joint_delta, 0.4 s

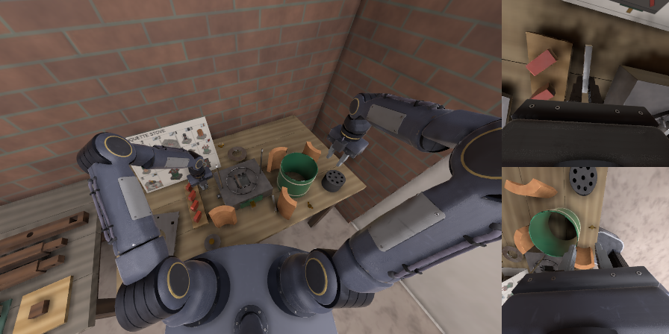R joints 3 13 -9 96 -19 68 54, 426 -346 1105, 0 0 -100, -86 -51 0, 36. L joints 16 59 14 90 -53 41 65, 510 213 817, 0 0 -100, 48 -88 0, 10. Torso joints 587. Base. Camera 46 -5 1592, 60 -4 -80, -6 -100 0

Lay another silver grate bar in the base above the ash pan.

R500500500499500501500500 L465404562511561608479490 B500500500
